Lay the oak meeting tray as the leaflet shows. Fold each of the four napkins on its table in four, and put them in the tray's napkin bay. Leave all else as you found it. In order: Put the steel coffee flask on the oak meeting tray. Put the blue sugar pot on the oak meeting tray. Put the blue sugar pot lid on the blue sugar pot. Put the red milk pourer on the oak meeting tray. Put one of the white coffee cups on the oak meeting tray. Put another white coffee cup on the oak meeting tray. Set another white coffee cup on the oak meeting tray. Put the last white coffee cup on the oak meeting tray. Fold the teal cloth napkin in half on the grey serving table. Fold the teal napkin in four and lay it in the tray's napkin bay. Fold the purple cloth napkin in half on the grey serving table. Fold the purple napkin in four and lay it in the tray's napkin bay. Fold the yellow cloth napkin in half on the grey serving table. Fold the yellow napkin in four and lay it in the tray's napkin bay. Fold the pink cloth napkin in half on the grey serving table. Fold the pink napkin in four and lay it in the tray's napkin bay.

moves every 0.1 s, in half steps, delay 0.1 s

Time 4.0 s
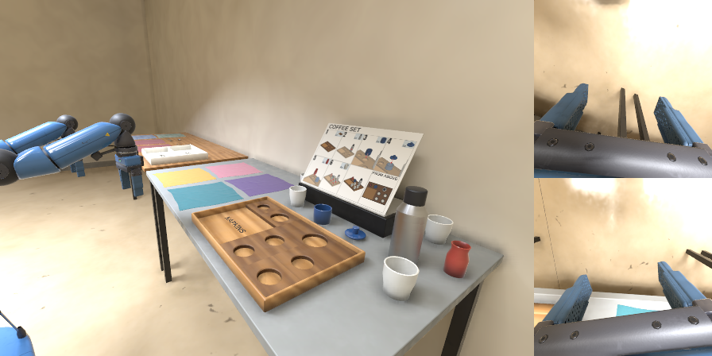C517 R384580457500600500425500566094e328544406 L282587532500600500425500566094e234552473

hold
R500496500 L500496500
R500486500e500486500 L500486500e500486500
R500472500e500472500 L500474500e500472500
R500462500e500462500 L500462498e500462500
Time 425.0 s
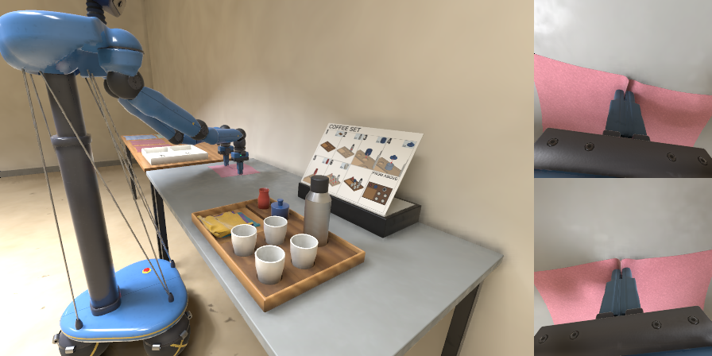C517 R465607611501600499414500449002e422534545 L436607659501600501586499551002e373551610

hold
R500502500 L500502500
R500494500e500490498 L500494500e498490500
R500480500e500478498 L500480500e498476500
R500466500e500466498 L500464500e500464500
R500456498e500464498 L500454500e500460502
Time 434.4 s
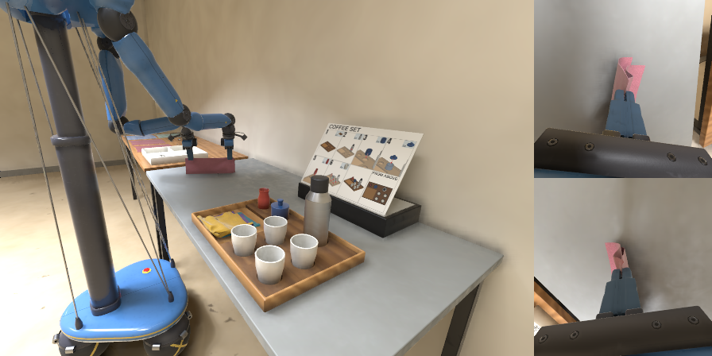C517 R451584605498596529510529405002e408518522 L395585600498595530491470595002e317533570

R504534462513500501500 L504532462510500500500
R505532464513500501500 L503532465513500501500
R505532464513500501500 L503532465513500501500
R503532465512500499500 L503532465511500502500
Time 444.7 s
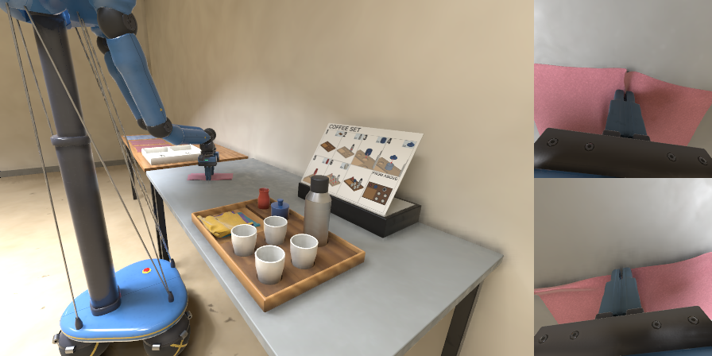C517 R424607580500600500400500494003e393527509 L423607605501600500600499506002e349528580

hold
hold
R500500500 L500500500
hold
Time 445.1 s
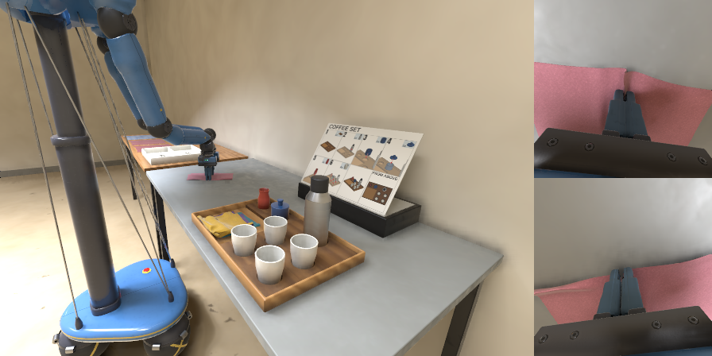C517 R424607580500600500400500494006e393527509 L423607605501600500600499506006e349528580

hold
hold
hold
R500500500500500500495 L500500500500500500495
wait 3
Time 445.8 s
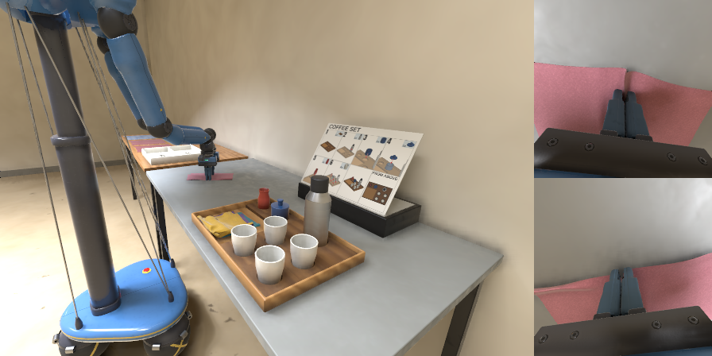C517 R424607580500600500400500494006e393527509 L423607605501600500600499506006e349528580

hold
hold
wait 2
L500496500500500500510
L500492500500500500520
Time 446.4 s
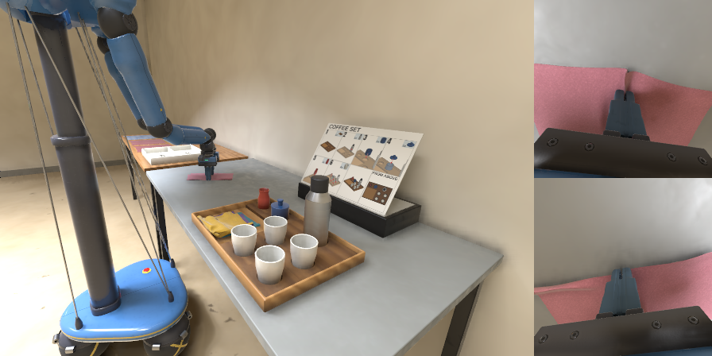C517 R424607580500600500400500494002e393527509 L423606605501600500600499506002e349528580

hold
hold
hold
hold
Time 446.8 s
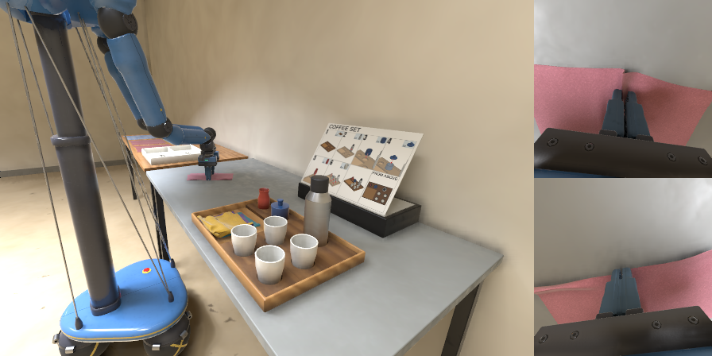C517 R424607580500600500400500494002e393527509 L423606605501600500600499506021e349528580

hold
L500498500500500500509
hold
L500500500
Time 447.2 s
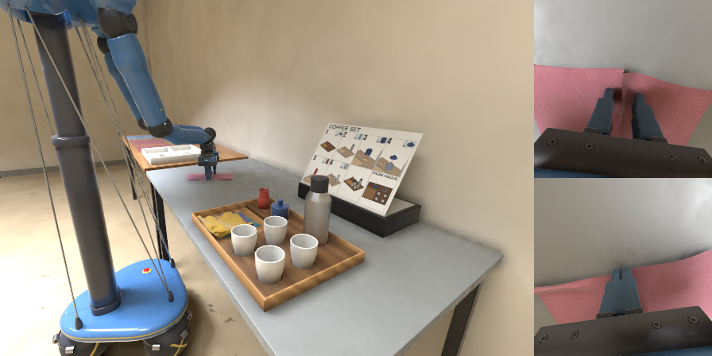C517 R424607580500600500400500494002e393527509 L423605605501600500600499506031e349528580

L500502500
L500502500
L500506500
L500510500
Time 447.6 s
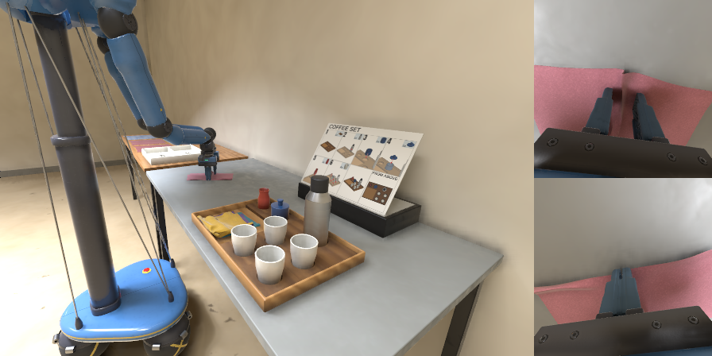C517 R424607580500600500400500494002e393527509 L423606605501600500600499506031e349528580

hold
hold
hold
L500504500500500500492
hold
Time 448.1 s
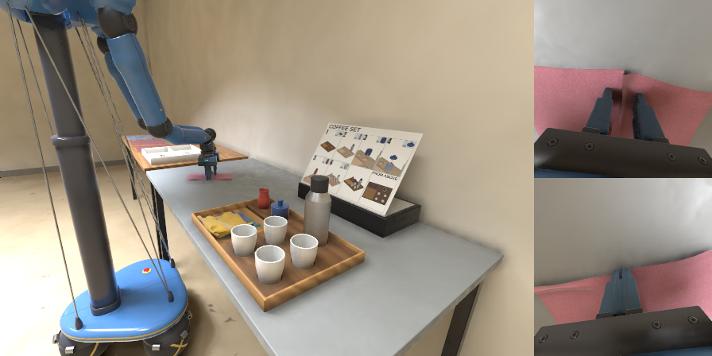C517 R424607580500600500400500494002e393527509 L423607605501600500600499506031e349528580

hold
hold
hold
hold
L498504498500500500492
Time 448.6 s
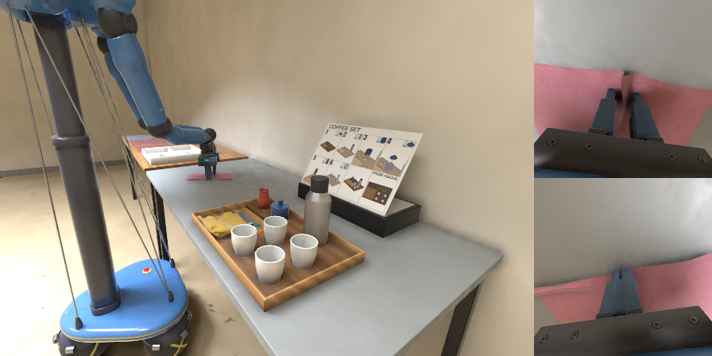C517 R424607580500600500400500494002e393527509 L423607605501600500600499506023e349528580

hold
hold
hold
L498504500500500500492
L498504500500500500492
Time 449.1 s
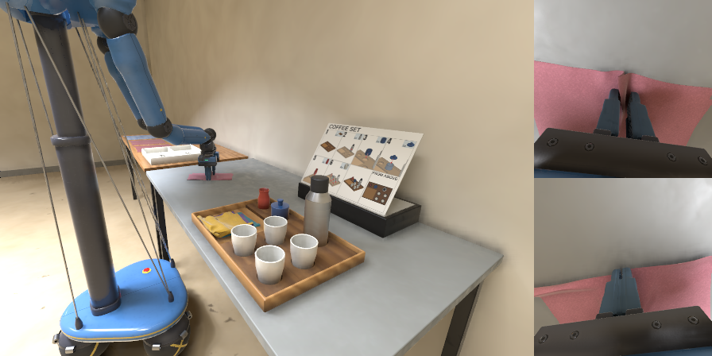C517 R424607580500600500400500494002e393527509 L423607605501600500600499506005e349528580

L498504500500500500495
hold
hold
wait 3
R502494502 L498496498
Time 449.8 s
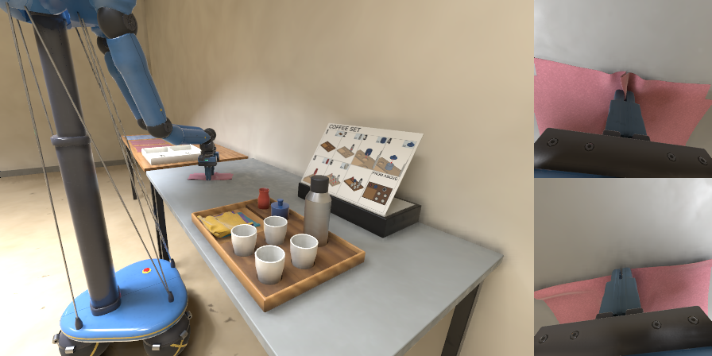C517 R424607580500600500400500494002e393527509 L423607605501600500600499506002e349528580

R502484502 L498488498
R502472500 L498476500
R500466498 L498468500
R498462498 L498464498
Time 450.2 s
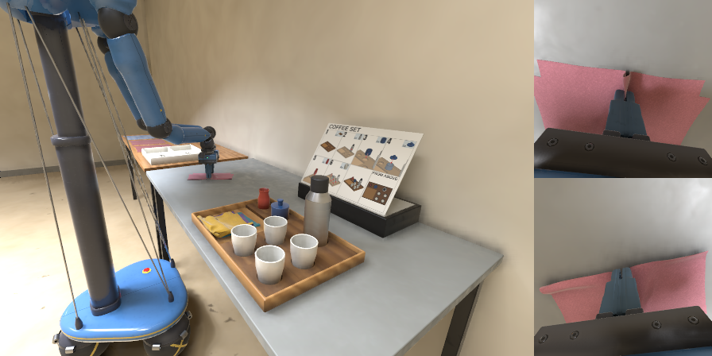C517 R424601580500600500400500494002e393528508 L423602605501600501600499506002e348529579

R498460500 L500462498
R500460500 L500462500
R500460500 L500464500
R500460500 L500464500
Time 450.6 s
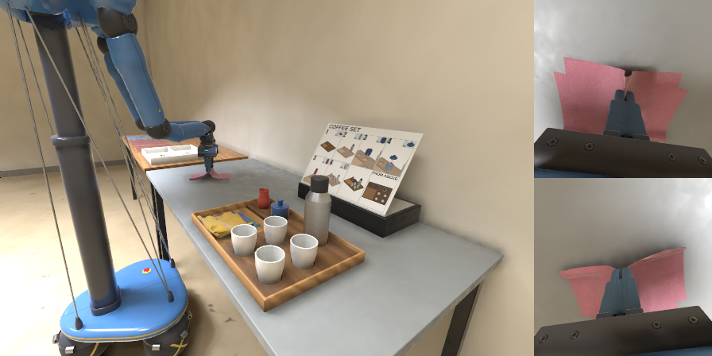C517 R424593580500600500400500494002e392528507 L423595605501600501600499506002e347529579

R500460500 L500464500
R500462500 L500464500
R500464500 L498466498
R500470500 L500472500
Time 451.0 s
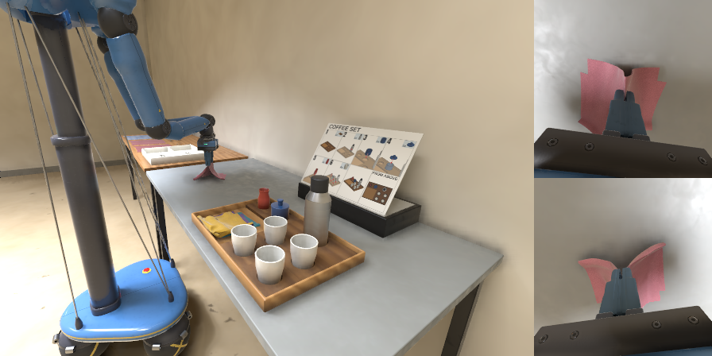C517 R424585580500600500400500494002e392528507 L422587605501600501600499506002e346529579

R500480500 L500482500
R500490500 L500490500
R500496500
hold
